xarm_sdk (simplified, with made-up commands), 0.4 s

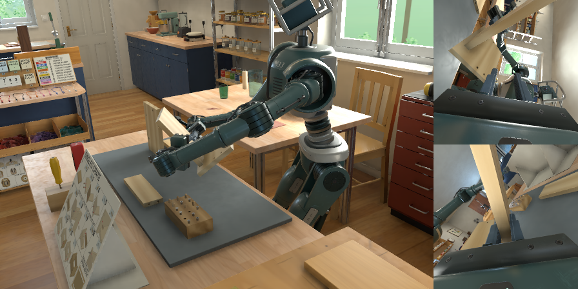R 474 26 159, -1 100 0, 78 1 -62, 18. L 450 253 239, -31 -95 -6, -4 -5 100, 36. Base. Camera 320 1534 737, 3 -93 -37, -100 -1 -5
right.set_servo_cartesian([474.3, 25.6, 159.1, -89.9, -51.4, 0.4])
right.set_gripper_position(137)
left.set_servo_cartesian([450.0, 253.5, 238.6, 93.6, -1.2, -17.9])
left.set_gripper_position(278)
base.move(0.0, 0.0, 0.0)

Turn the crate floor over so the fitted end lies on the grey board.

right.set_servo_cartesian([490.4, 25.9, 150.5, -86.2, -73.8, -3.4])
right.set_gripper_position(3)
left.set_servo_cartesian([449.5, 253.4, 238.9, 93.6, -1.2, -17.9])
